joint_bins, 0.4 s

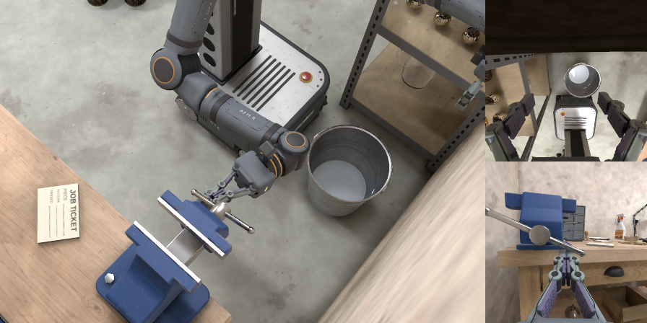R joints -2 39 98 -68 -104 82, 378 -612 886, -17 -95 26, -98 18 0, 0. L joints 49 -16 54 -11 -104 10, 624 74 714, 0 0 -100, 0 -100 0, 106. Torso joints 538. Camera 630 -817 1795, -26 32 -91, 75 66 2

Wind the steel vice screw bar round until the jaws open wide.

175 124 128 119 143 81 0 129 129 125 129 129 128 255 128
